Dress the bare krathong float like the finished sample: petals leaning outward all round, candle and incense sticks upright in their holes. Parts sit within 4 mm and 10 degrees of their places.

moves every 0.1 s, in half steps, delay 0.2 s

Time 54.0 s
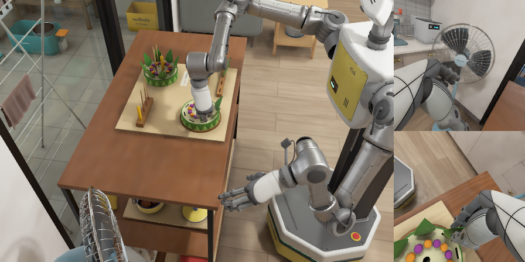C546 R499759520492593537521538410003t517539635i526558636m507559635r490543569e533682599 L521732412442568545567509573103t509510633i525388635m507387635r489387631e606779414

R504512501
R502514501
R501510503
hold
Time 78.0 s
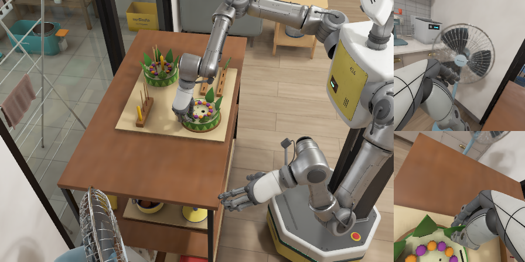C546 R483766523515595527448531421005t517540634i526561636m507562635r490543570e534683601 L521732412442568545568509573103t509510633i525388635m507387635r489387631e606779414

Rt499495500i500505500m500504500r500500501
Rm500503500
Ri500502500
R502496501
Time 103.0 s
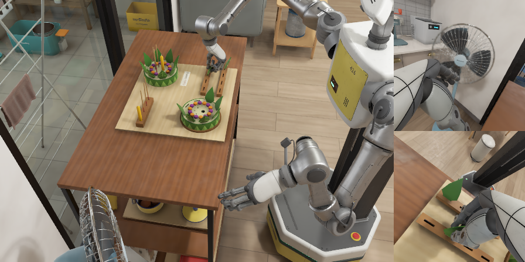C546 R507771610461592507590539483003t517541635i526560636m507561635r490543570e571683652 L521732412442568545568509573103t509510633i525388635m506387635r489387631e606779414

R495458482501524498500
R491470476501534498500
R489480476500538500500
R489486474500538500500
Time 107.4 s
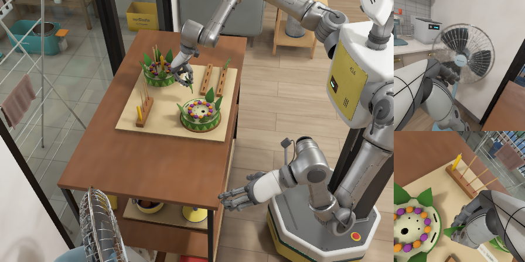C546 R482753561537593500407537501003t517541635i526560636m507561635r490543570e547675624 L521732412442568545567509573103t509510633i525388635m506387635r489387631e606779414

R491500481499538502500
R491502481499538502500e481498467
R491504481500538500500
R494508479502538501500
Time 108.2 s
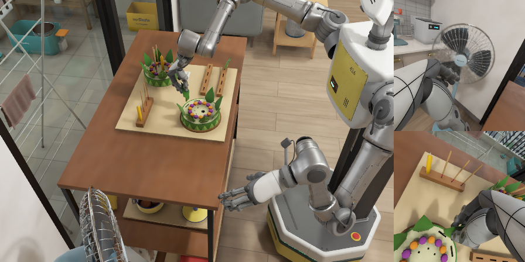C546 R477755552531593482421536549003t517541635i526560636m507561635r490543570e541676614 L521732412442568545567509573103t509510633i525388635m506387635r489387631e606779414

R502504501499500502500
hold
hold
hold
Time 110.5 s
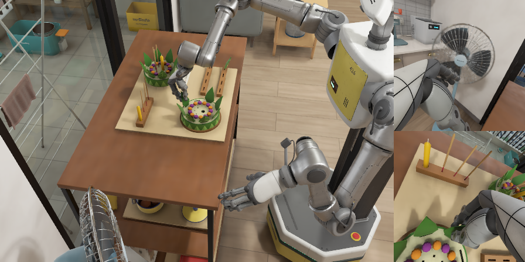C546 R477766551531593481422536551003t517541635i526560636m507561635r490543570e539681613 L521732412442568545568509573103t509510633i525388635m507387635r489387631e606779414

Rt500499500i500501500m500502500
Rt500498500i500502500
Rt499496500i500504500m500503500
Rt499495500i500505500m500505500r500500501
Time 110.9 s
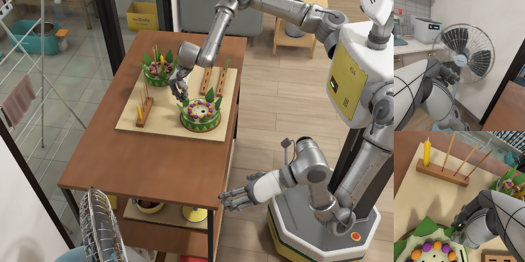C546 R477766551530593481422536551006t517540635i526561636m507563635r490543570e539681613 L521732412442568545568509573103t509510633i525388635m506387635r489387631e606779414

Rm500503500
hold
hold
hold
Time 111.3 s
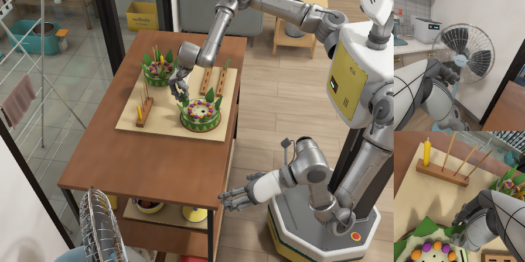C546 R477766551530593481422536551015t516535635i526566636m507567635r490543571e539681613 L521732412442568545568509573103t509510633i525388635m507387635r489387631e606779414

R502496501
R496476505
R488454511e502478494
R488436517500494500500e508466501
R493434521500484500500
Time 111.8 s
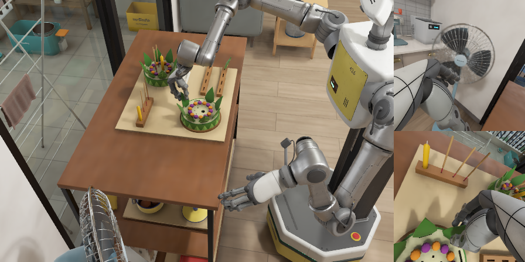C546 R476762552530593481422536551015t516535635i526566636m507567635r490543571e540679614 L521732412442568545568509573103t509510633i525388635m507387635r489387631e606779414

R505450525500474500500
R515474526500466500500
R521488526500462500500
R524492524499460497500
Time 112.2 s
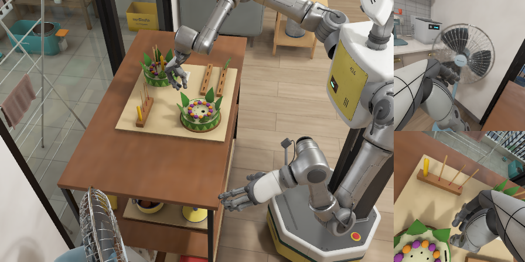C546 R476752557533593486414536537015t516535635i526566636m507567635r490543571e543674618 L521732412442568545568509573103t509510633i525388635m506387635r489387631e606779414

R526494523499460497500
R526496523500462500500
R524496522500462500500
R524496522500460500500
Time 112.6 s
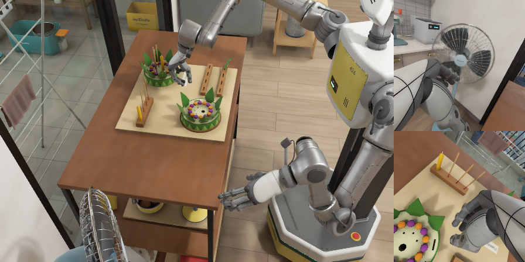C546 R481751563536593496408537511015t516535635i526566636m507567635r490543571e548674626 L521732412442568545568509573103t509510633i525388635m507387635r489387631e606779414

R524496524500460500500e518496522
R526498525500462500500
R526498523499462497500
R527498521499462497500
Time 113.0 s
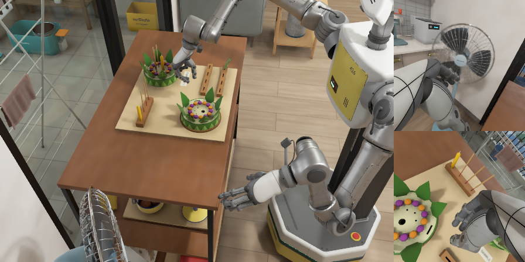C546 R486751568536593507408536484015t516535635i526566636m507567635r490543571e553673632 L521732412442568545568509573103t509510633i525388635m507387635r489387631e606779414

R526498523500462500500
R526498523500462500500
R526498523500462500500
R526500523501460498500
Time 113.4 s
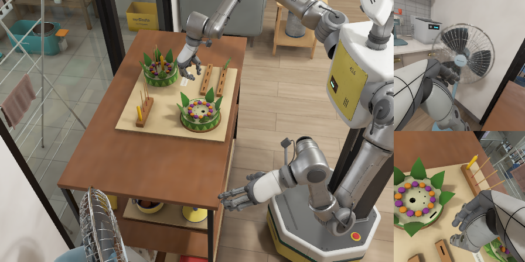C546 R491751573533593516417537459015t516535635i526566636m507567635r490543571e557674637 L521732412442568545568509573103t509510633i525388635m506387635r489387631e606779414

R528500524501460498500
R529500522501462498500
R528498524500462500500e517494514
R528498524500460500500
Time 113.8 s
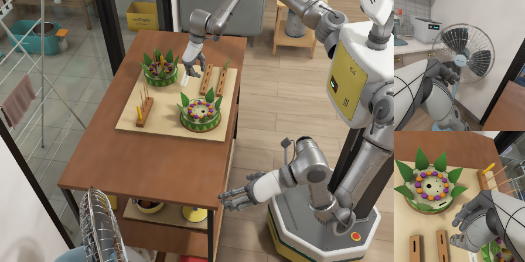C546 R496751578527593526432537437015t516535635i526566636m507567635r490543571e561674641 L521732412442568545568509573103t509510633i525388635m506387635r489387631e606779414

R526498523500462500500
R528500524501462498500
R526500523501462498500
R529500522501460498500
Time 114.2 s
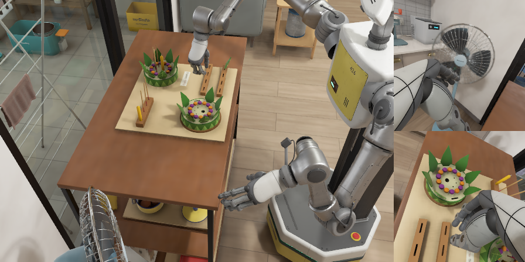C546 R501751584519593532452537421015t516535635i526566636m507567635r490543571e566674645 L521732412442568545568509573103t509510633i525388635m506387635r489387631e606779414

R530500524500460500500
R528498524500462500500
R528498524500462500500
R528500524503462499500
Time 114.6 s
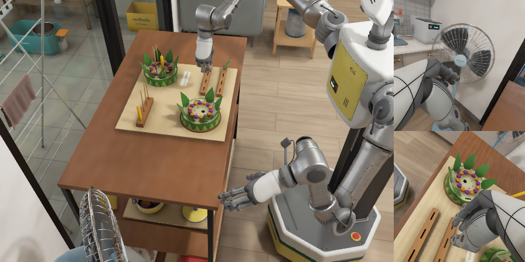C546 R506752589509593536477537410015t516535635i526566636m507567635r490543571e570674648 L521732412442568545568509573103t509510633i525388635m506387635r489387631e606779414

R528500524503460499500
R528500526501460498500
R528500526500462500500
R528500524500462500500
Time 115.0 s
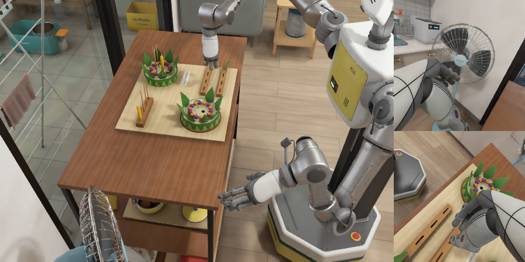C546 R511752594498592538503538408015t516535635i526566636m507567635r490543571e574674651 L521732412442568545568509573103t509510633i525388635m506387635r489387631e606779414

R528498524500462500500e515494507
R528500526501462498500
R528500526503462499500
R530500524502460501500
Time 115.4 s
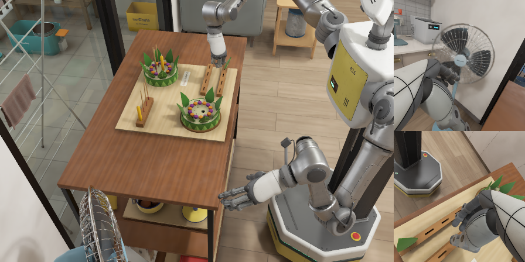C546 R516752599488592536529538412015t516535635i526566636m507567635r490543571e578674654 L521732412442568545568509573103t509510633i525388635m506387635r489387631e606780414

R529500526502460501500
R528500526500462500500
R528500526501462498500
R525502527500462500500
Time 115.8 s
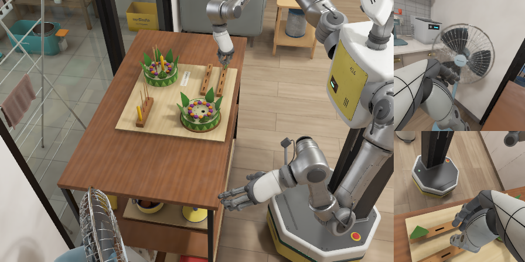C546 R521753604477592532553539424015t516535635i526566636m507567635r490543571e583674656 L521732412442568545568509573103t509510633i525388635m506387635r489387631e606780414

R525502527502462501500
R528502526502462501500
R528502526503462499500
R527504527501462498500
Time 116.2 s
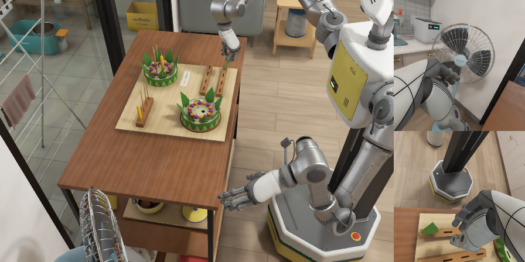C546 R526753610469592524571539442015t516535635i526566636m507567635r490543571e589673659 L521732412442568545568509573103t509510633i525388635m506387635r489387631e606780414

R525506527500460500500
R525506527500462500500
R526510525502462501500
R522512524502466501500
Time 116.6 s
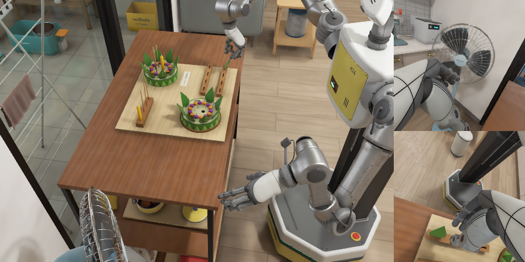C546 R531755615464592514585539465015t516535635i526566636m507567635r490543571e594673661 L521732412442568545568509573103t509510633i525388635m507387635r489387631e606780414

R514516517500474500500
R507518511500486500500
R503512505500494500500
R502504501
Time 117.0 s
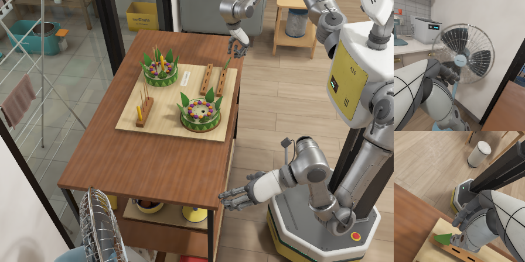C546 R534758619461592507590539482015t516535635i526566636m507567635r490543571e597674662 L521732412442568545568509573103t509510633i525388635m506387635r489387631e606780414

hold
R503498499502500501500
hold
hold
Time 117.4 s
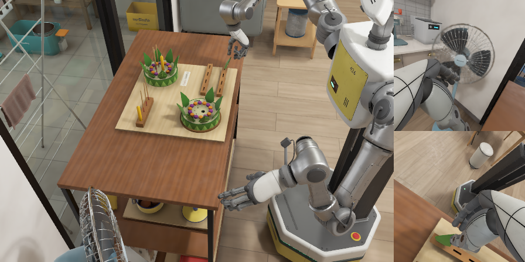C546 R534759619461592507590539483015t516535635i526566636m507567635r490543571e597674662 L521732412442568545568509573103t509510633i525388635m506387635r489387631e606780414

hold
hold
R501496498
hold
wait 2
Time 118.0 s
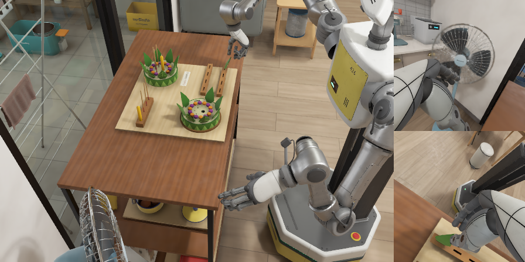C546 R534759619461592508590539483015t516535635i526566636m507567635r490543571e597674662 L521732412442568545568509573103t509510633i525388635m506387635r489387631e606780414

R496514499
R489530501
R482542503498500499500
R482544503e471510493
R486538504e473506492
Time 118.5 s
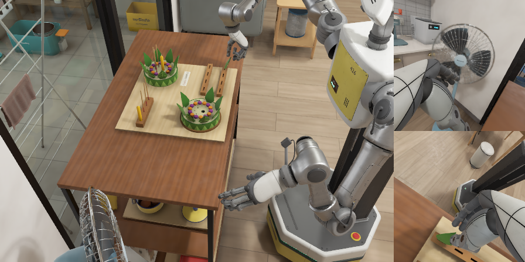C546 R532763619461592508590539483015t516535635i526566636m507567635r490543571e593676661 L521732412442568545567509573103t509510633i525388635m507387635r489387631e606780414

R489526501499500502500
R496512499
hold
R503498499
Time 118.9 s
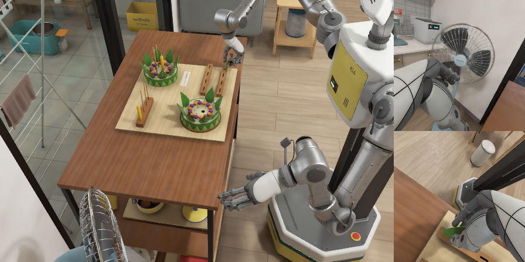C546 R528771620462592507590539482015t516535635i526566636m507567635r490543571e589677660 L521732412442568545568509573103t509510633i525388635m507387635r489387631e606780414

Rt501505500i500497500m500498500
Rt501508500i500493500m500495500
Rm500495500
Rt501507500i500493500m500495500
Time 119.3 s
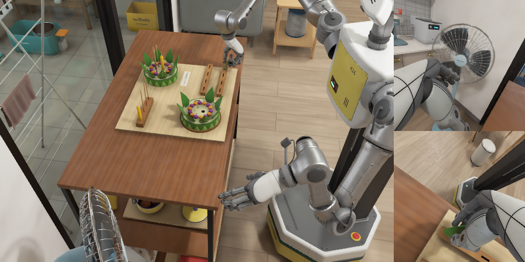C546 R528771620461592507590539482009t516539635i526563636m507564635r490543571e589677660 L521732412442568545568509573103t509510633i525388635m507387635r489387631e606779414

Rt500502499i500497499m500495500
Rt501503499i499496499m500499500
Rt501505498
Rm500500499r500500499
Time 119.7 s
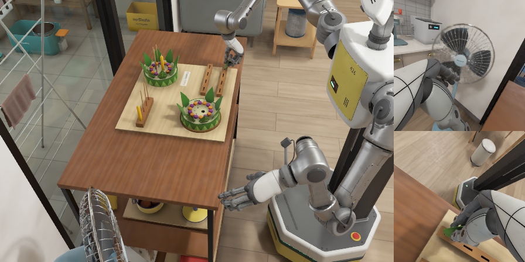C546 R528771620461592507590539482003t517541635i526559636m507560636r490543571e589677660 L521732412442568545568509573103t509510633i525388635m506387635r489387631e606779414

hold
R503494499
R503474499500498500500
R501452498500500500500
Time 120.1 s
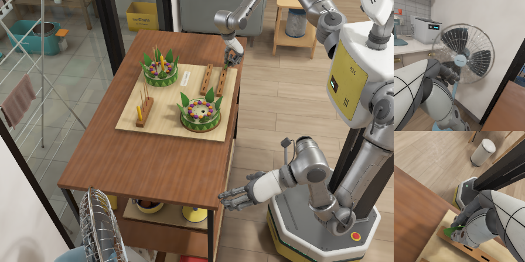C546 R528771620461592507590539482002t517542635i526559636m507561636r490543570e590677660 L521732412442568545568509573103t509510633i525388635m506387635r489387631e606779414

R499448491500512500500
R494456486500526500500
R490472480500534500500
R488482477500538500500
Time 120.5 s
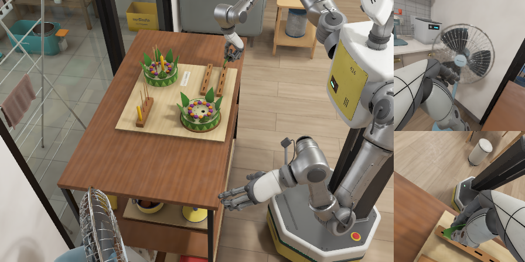C546 R528762619462592510588539475002t517542635i526559636m507561636r490543570e591675660 L521732412442568545567509573103t509510633i525388635m506387635r489387631e606779414

R488488477500540500500
R490488478498540499500
R490490478498538499500
R488492477500538500500
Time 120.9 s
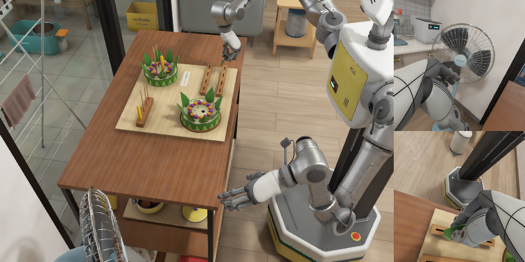C546 R525759615467592520578539451002t517542635i526559636m507561636r490543570e589675659 L521732412442568545568509573103t509510633i525388635m506387635r489387631e606779414

R488494477500540500500
R488492477500540500500
R488494477500538500500
R488494477500538500500
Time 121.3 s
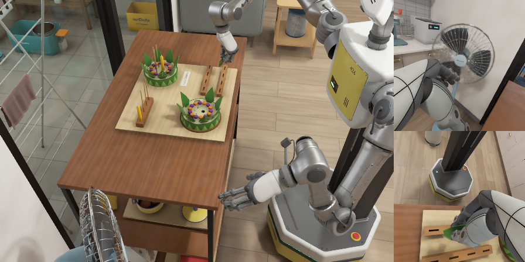C546 R522758611474592529561539431002t517542635i526559636m507561636r490543570e586675658 L521732412442568545567509573103t509510633i525388635m506387635r489387631e606779414

R490494480499540502500
R488494479499540502500e486494491
R488494479500538500500
R488494479500538500500
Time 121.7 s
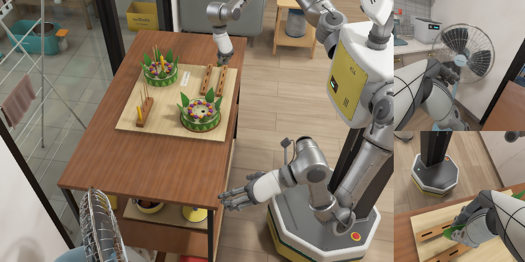C546 R520757607483592535538539416002t517542635i526559636m507561636r490543570e583675657 L521732412442568545567509573103t509510633i525388635m506387635r489387631e606779414

R488496479499540502500
R488496479497540501500
R490496480497540501500
R490496480500540500500
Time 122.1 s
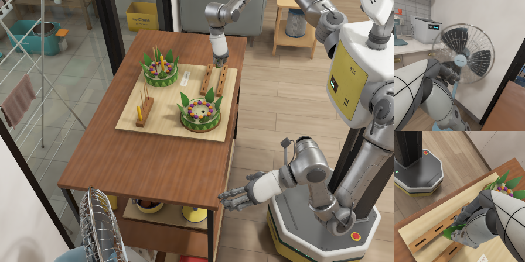C546 R517756602494592538513538409002t517542635i526559636m507561636r490543570e581675655 L521732412442568545568509573103t509510633i525388635m507387635r489387631e606779414

R488496479500538500500
R487494481499538502500
R487494481499540502500
R490496480500540500500
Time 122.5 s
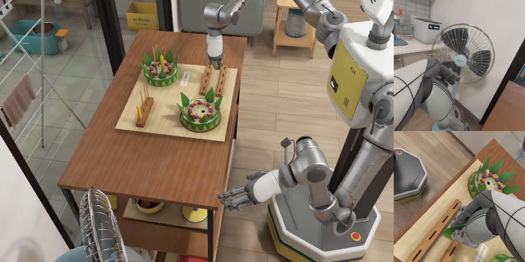C546 R514756599505592538487538409002t517542635i526559636m507561636r490543570e579675654 L521732412442568545567509573103t509510633i525388635m506387635r489387631e606779414

R490496480500538500500
R487496481499538502500e485496489
R487496481499540502500
R489494482499540502500
